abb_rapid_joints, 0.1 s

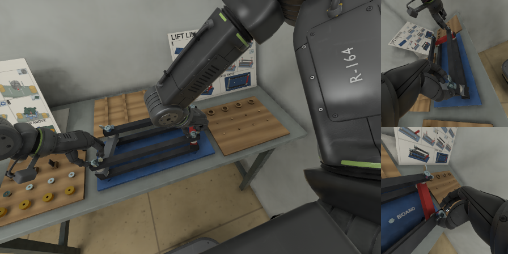R joints 130 11 -140 119 96 -74 159, 439 -146 124, 1 0 -100, 35 -94 1, 25, tips 9 19 105, 20 56 105, 5 57 106, -8 34 56, -18 33 50. L joints 111 61 -121 122 101 -38 -14, 438 152 126, 0 0 -100, -39 92 0, 24, tips 15 -20 104, 20 -58 105, 5 -57 105, -8 -34 55, -18 -33 50. Torso joints 654. Base. Head -20 50. Camera 127 -23 540, 60 -22 -77, -34 -94 0
T_ROB_R: MoveAbsJ [129.8,11.5,-140.4,119.5,95.8,-74.5,158.7], vmax, fine, tool0;
T_ROB_R: g_MoveTo 25.3;
T_ROB_R: Set_thumb [9.2,18.9,104.6];
T_ROB_R: Set_index [19.8,56.4,105.1];
T_ROB_R: Set_middle [5.4,57.2,105.6];
T_ROB_R: Set_ring [-8.1,33.8,55.9];
T_ROB_R: Set_little [-18.1,33.2,49.6];
T_ROB_L: MoveAbsJ [111.0,60.9,-120.8,121.9,100.7,-38.2,-13.8], vmax, fine, tool0;
T_ROB_L: g_MoveTo 24.1;
T_ROB_L: Set_thumb [15.3,-20.5,104.5];
T_ROB_L: Set_index [19.6,-57.5,105.1];
T_ROB_L: Set_middle [5.3,-56.8,105.1];
T_ROB_L: Set_ring [-8.3,-34.1,55.3];
T_ROB_L: Set_little [-17.7,-33.2,49.8];
Set_torso [654.4];
Set_base [0.0,0.0,0.0];
Set_head [-20.2,49.8];

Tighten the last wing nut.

T_ROB_R: MoveAbsJ [129.7,12.0,-140.3,119.0,97.2,-74.9,158.6], vmax, fine, tool0;
T_ROB_R: g_MoveTo 10.1;
T_ROB_R: Set_thumb [34.2,43.2,95.5];
T_ROB_R: Set_index [19.8,55.9,105.1];
T_ROB_R: Set_middle [2.4,45.3,99.7];
T_ROB_R: Set_ring [-8.4,33.9,55.5];
T_ROB_R: Set_little [-18.0,32.5,50.1];
T_ROB_L: MoveAbsJ [106.5,59.3,-115.6,116.7,114.0,-44.1,-36.4], vmax, fine, tool0;
T_ROB_L: g_MoveTo 8.7;
T_ROB_L: Set_thumb [12.4,-30.4,102.0];
T_ROB_L: Set_index [20.2,-53.4,104.2];
T_ROB_L: Set_middle [5.4,-52.8,103.6];
T_ROB_L: Set_ring [-8.3,-34.2,53.8];
T_ROB_L: Set_little [-17.9,-33.2,49.6];
Set_base [0.0,-0.1,0.0];
